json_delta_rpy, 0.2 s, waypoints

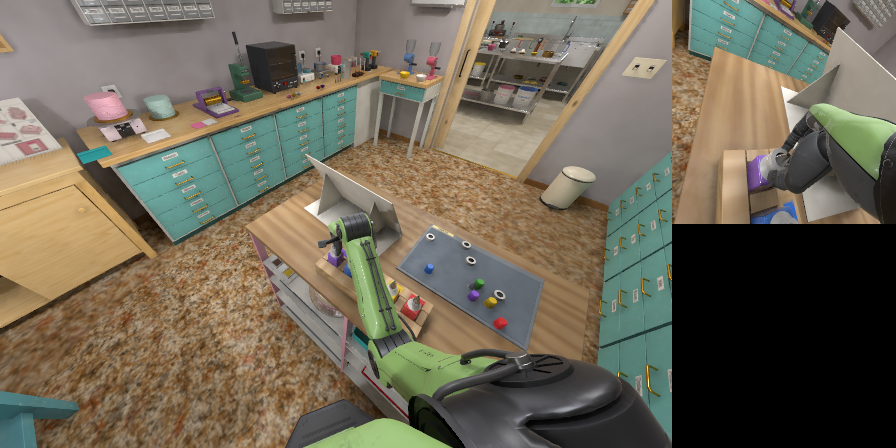R 570 -163 120, 0 0 -100, 100 -3 0, 15, tips 19 25 124, 16 67 125, 7 44 69, -11 42 61. Base. Head -17 46. Camera 127 -24 709, 66 -21 -72, -30 -95 0

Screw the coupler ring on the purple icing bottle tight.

{"arm": {"position": {"x": -0.1, "y": -0.2, "z": -0.5}, "rotation": {"roll": 0.0, "pitch": -0.5, "yaw": 0.3}, "grip": 0.22, "thumb": {"thumb_x": -1.9, "thumb_y": -4.7, "thumb_z": 0.0}, "index": {"index_x": -0.3, "index_y": 4.6, "index_z": 0.0}, "middle": {"middle_x": 0.0, "middle_y": 0.3, "middle_z": -1.2}, "ring": {"ring_x": 0.0, "ring_y": 0.0, "ring_z": -0.3}}}
